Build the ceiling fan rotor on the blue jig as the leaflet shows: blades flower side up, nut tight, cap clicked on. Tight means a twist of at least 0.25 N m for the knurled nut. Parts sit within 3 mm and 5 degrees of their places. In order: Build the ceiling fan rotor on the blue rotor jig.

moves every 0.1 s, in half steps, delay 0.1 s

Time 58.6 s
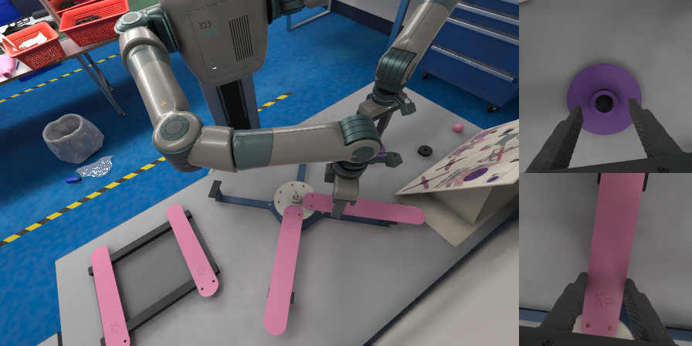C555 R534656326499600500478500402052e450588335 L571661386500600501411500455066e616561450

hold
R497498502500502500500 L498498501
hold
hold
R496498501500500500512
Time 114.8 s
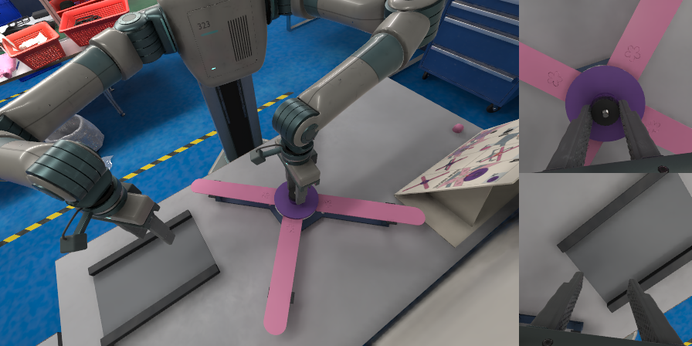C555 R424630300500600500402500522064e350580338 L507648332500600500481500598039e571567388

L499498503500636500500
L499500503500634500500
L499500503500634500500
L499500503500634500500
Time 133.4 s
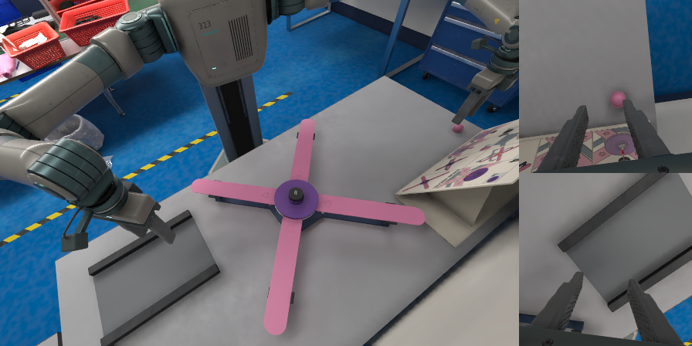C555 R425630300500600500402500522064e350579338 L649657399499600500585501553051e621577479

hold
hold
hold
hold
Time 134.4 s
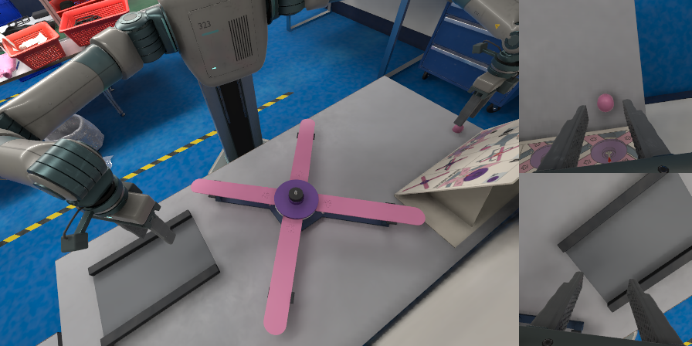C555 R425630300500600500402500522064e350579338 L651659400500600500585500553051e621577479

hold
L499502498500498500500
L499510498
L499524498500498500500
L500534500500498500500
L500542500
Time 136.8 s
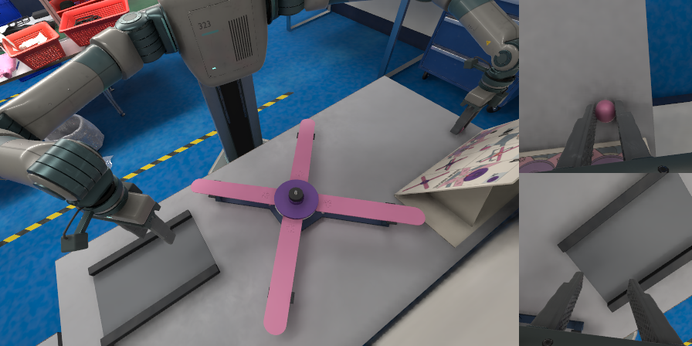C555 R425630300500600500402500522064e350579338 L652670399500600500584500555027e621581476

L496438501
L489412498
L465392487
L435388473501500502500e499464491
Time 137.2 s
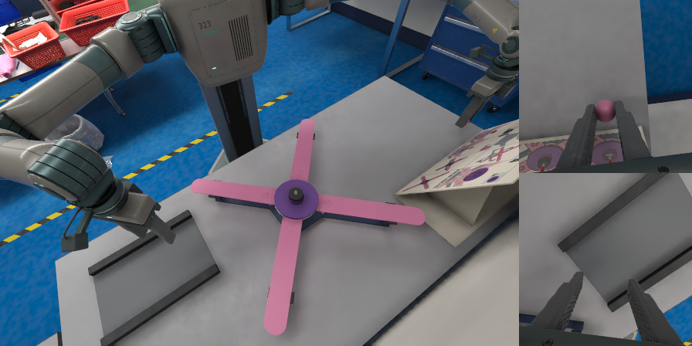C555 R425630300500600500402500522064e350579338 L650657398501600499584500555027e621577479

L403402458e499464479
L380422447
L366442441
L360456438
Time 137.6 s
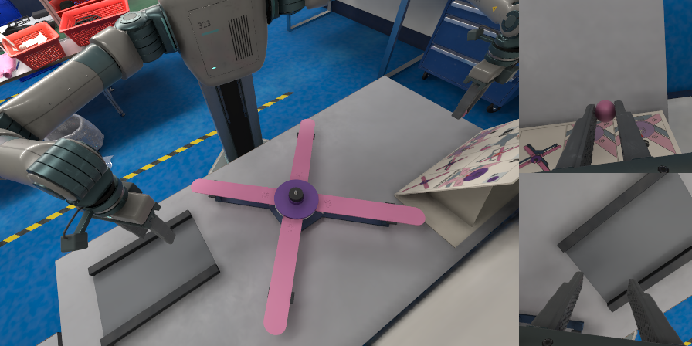C555 R425630300500600500402500522064e350579338 L631642390501600500584500555027e620572475

L359468437e493478431
L356478436
L355490434
L353496436
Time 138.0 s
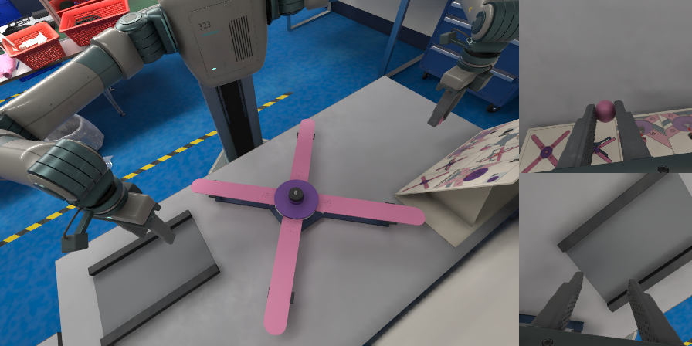C555 R425630300500600500402500522064e350579338 L607638378501600500584500555027e619569463

L355502434
L356502436e472488394
L356500436
L356500436
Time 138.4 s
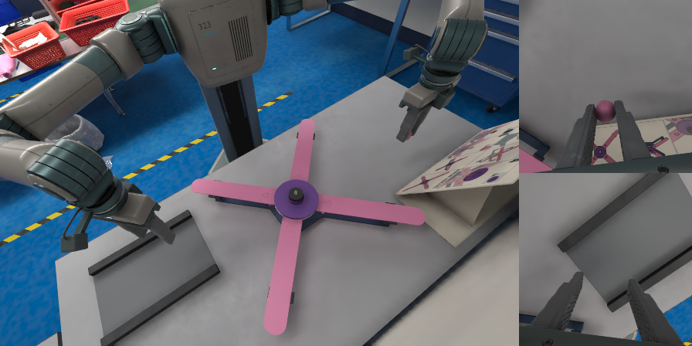C555 R425630300500600500402500522064e350579338 L585639368500600500584500555027e616567449

L353500436
L355502434
L356502436e434494380
L356502436e425494381
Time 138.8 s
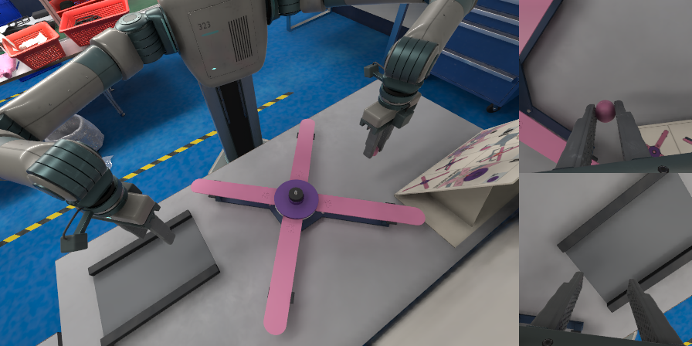C555 R424630300500600500402500522064e350579338 L556639354500600501584500555027e605566424

L356500436e414490382
L356502436
L358500435
L360500438
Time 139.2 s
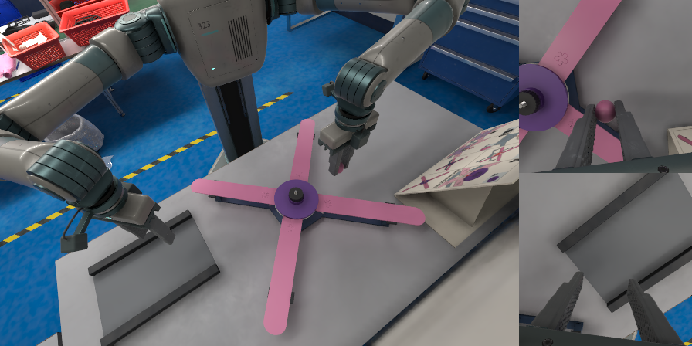C555 R424630300500600500402500522064e350579338 L534640344500600501584500555027e594564408

L373500444
L391502454
L421502466
L448500479
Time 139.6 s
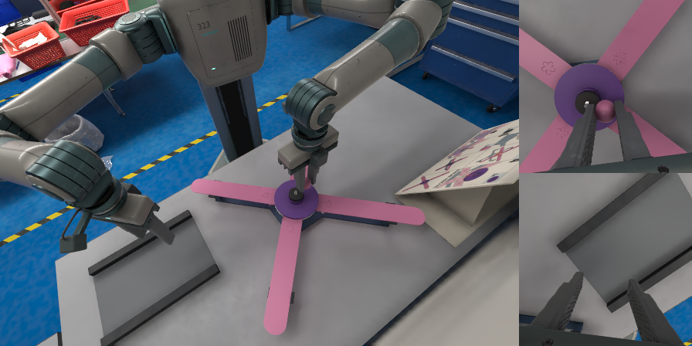C555 R424630299500600500402500522064e350579338 L510640333500600501584499555027e574565390

L475498490
hold
L498498501
hold
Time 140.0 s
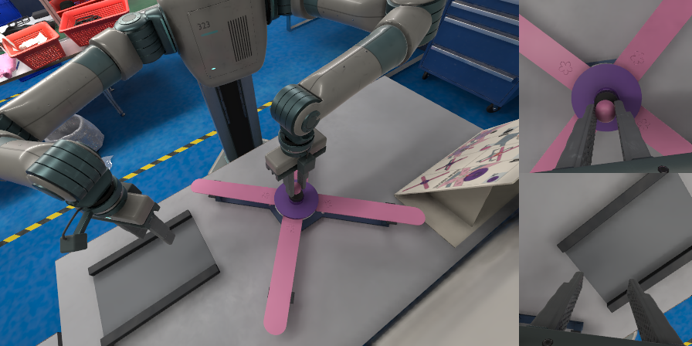C555 R424630300500600500402500522064e350579338 L507640332500600500584500555027e571565388

hold
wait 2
L503498505
L504500507
hold
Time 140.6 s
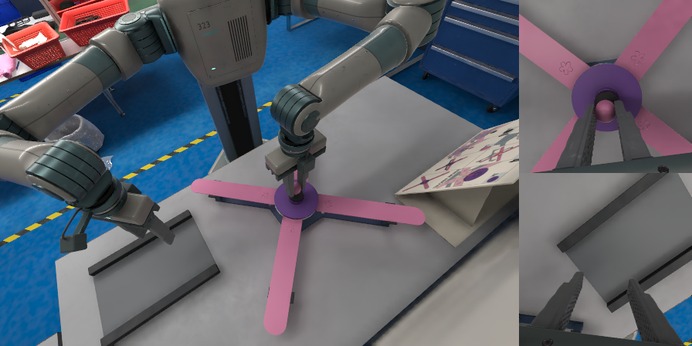C555 R424630300500600500402500522064e350579338 L507640332500600500584500555027e571565388

L502498503
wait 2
L499502503
L499508503
L499514503
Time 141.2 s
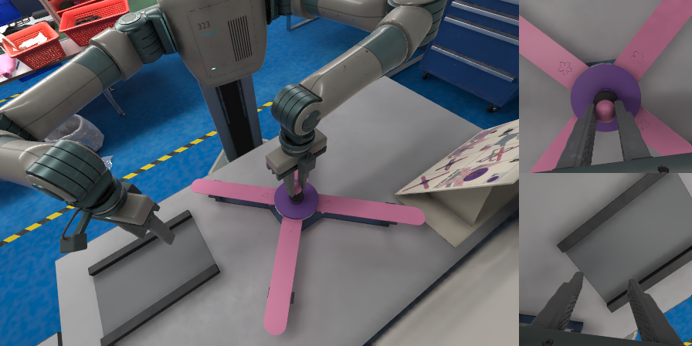C555 R424630300500600500402500522064e350579338 L507641332500600500584500555027e571566388

L501516502
L502516503
L502514503
L501512504
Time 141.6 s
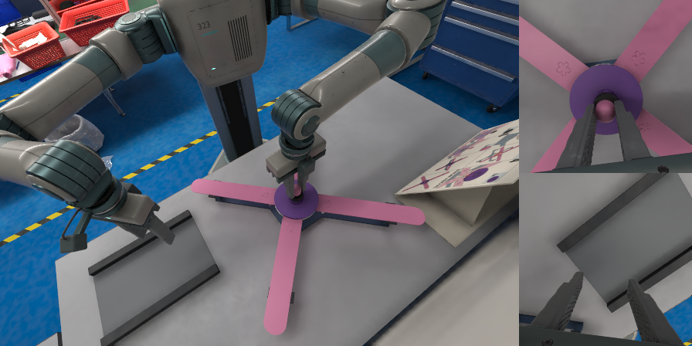C555 R424630300500600500402500522064e350579338 L507643332500600500584500555027e571567388

L499510503
L499508503
L499510503
hold
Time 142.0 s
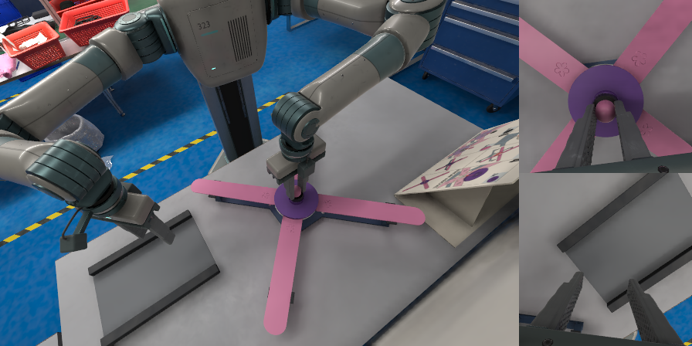C555 R424630300500600500402500522064e350579338 L507645332500600500584500555027e571568388

hold
L499510503
L499512503
L499514503
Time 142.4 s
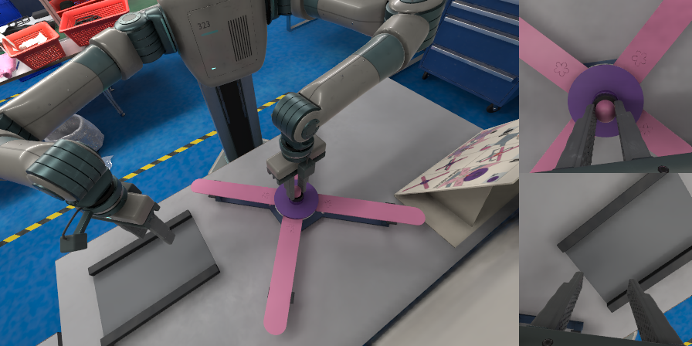C555 R424630300500600500402500522064e350579338 L507645332500600500584500555027e571568388

L499516503
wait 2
L499510503
L499504503e496498498
L499496503
L499490503
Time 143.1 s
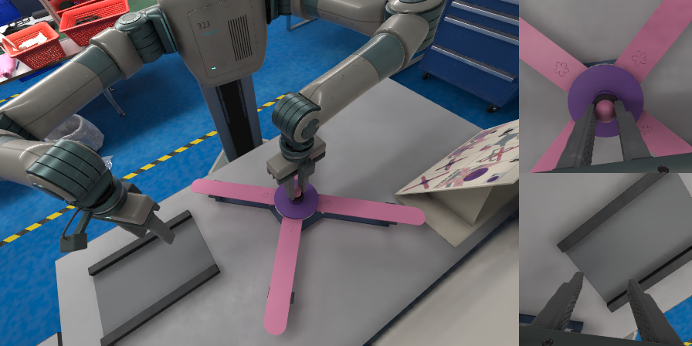C555 R424630300500600500402500522064e350579338 L507645332500600500584500555027e571568388

hold
hold
hold
L501496504
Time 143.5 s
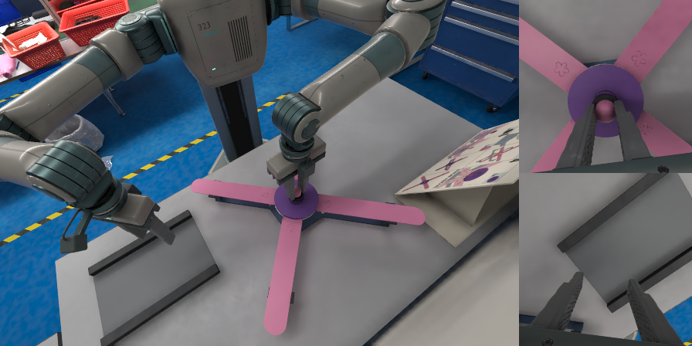C555 R424630299500600500402500522064e350579338 L507645332500600500584500555027e571567388

hold
hold
hold
L501496504500500500512
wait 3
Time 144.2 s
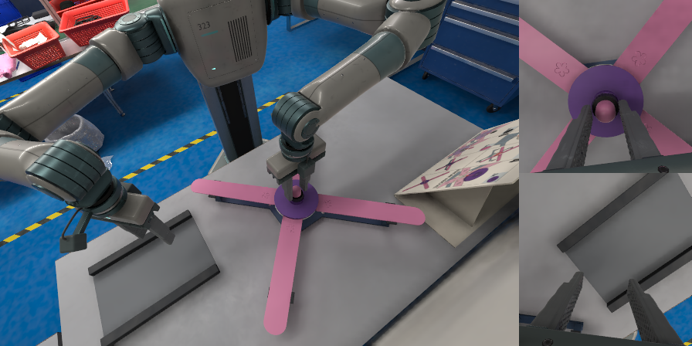C555 R424630300500600500402500522064e350579338 L507644332500600500584500555039e571567388

L501496502
L501482502
L501460502
L503434505
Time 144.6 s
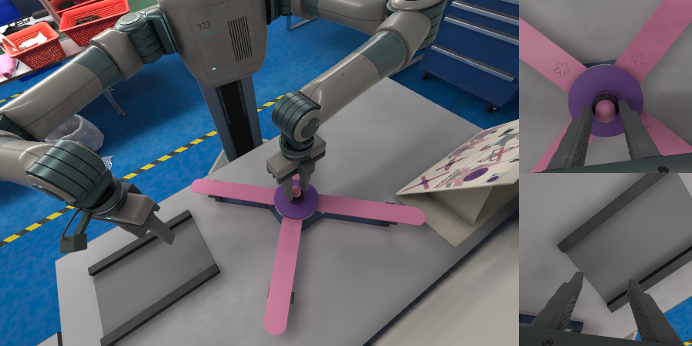C555 R424630299500600500402500522064e350579338 L507644332500600500584500555039e571567388

L511416517
L530406543
L552412569
L574432595
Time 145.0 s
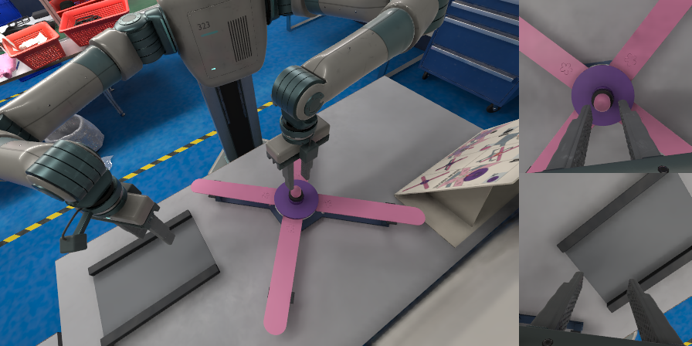C555 R424630299500600500402500522064e350579338 L509631335500600500584500555039e573559391

L584452610e590472587
L588464617e591480596
L585470612e585486598
L575474601e572494589
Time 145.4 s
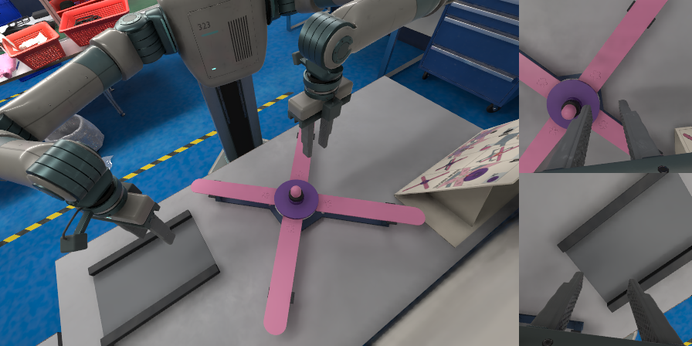C555 R424630300500600500402500522064e350579338 L523621352500600499584501555039e589553406

L561478582e556496576
L544484560
L528490539
hold
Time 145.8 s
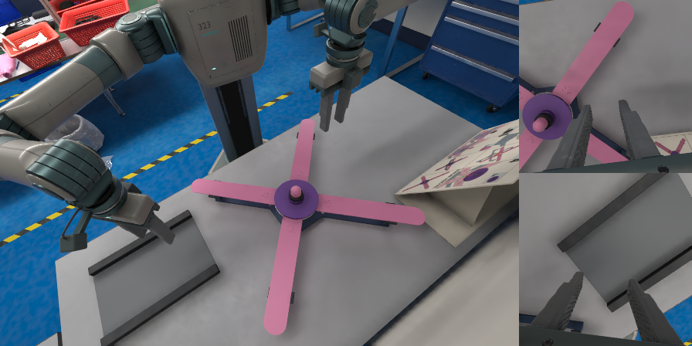C555 R424630300500600500402500522064e350579338 L534617367500600499584501555039e600552421

hold
hold
hold
hold
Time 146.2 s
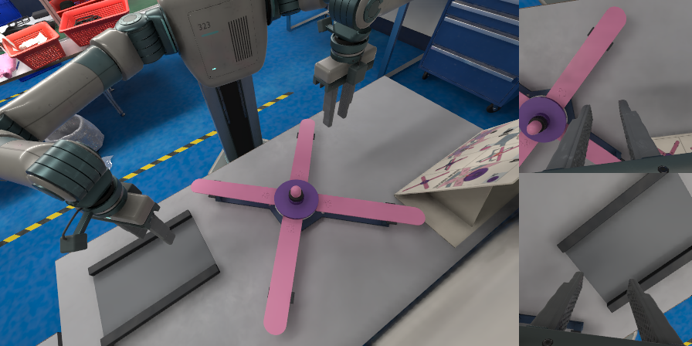C555 R424630300500600500402500522064e350579338 L535616369500600500584500555039e601552423

hold
hold
hold
hold
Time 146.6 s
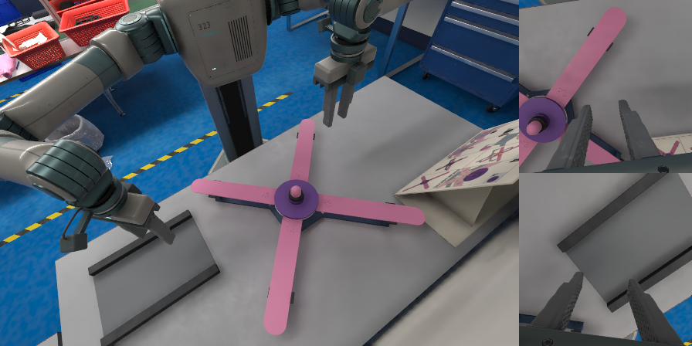C555 R424630300500600500402500522064e350579338 L535616369500600500584500555039e601552423

hold
hold
hold
hold
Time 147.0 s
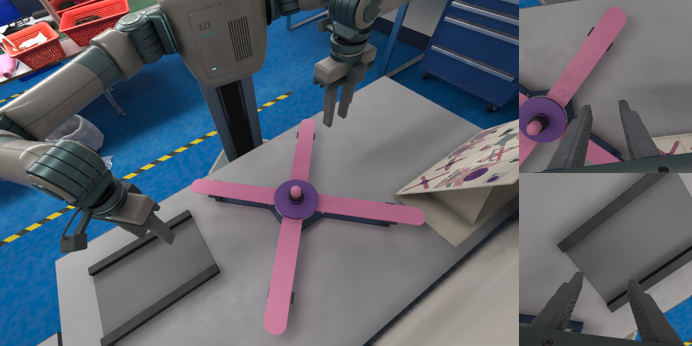C555 R424630300500600500402500522064e350579338 L535616369500600500584500555039e601552423

done
